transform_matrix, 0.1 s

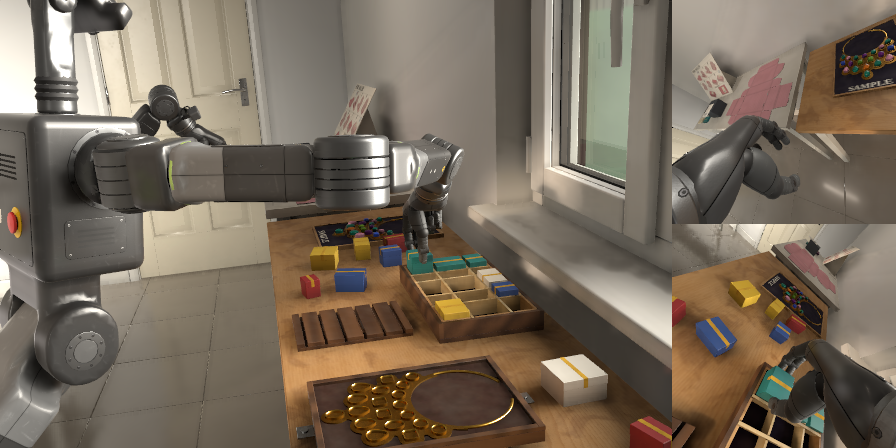R 544 -337 71, 0 -1 -100, 59 81 -1, 42, tips 15 18 124, 23 74 125, 6 74 125, -11 43 56, -22 42 51. L 516 301 172, 0 0 -100, -100 0 0, 47, tips 15 -16 125, 24 -78 126, 6 -78 126, -10 -40 66, -22 -39 59. Base. Camera -340 -1070 466, 65 71 -28, 72 -69 -8
right matrix: -0.807 0.591 0.000 0.544 0.591 0.807 -0.009 -0.337 -0.005 -0.007 -1.000 0.071; gripper: 0.042; thumb: 0.015 0.018 0.124; index: 0.023 0.074 0.125; middle: 0.006 0.074 0.125; ring: -0.011 0.043 0.056; little: -0.022 0.042 0.051
left matrix: 0.001 -1.000 0.000 0.516 -1.000 -0.001 0.003 0.301 -0.003 0.000 -1.000 0.172; gripper: 0.047; thumb: 0.015 -0.016 0.125; index: 0.024 -0.078 0.126; middle: 0.006 -0.078 0.126; ring: -0.010 -0.040 0.066; little: -0.022 -0.039 0.059
base: 0.000 0.000 0.000

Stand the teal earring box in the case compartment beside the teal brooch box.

right matrix: -0.807 0.591 0.001 0.544 0.591 0.807 -0.009 -0.337 -0.006 -0.007 -1.000 0.066; gripper: 0.027; thumb: 0.016 0.027 0.123; index: 0.023 0.071 0.125; middle: 0.006 0.070 0.124; ring: -0.010 0.042 0.056; little: -0.022 0.041 0.051
left matrix: 0.001 -1.000 0.000 0.516 -1.000 -0.001 0.002 0.301 -0.002 0.000 -1.000 0.172; little: -0.021 -0.039 0.058
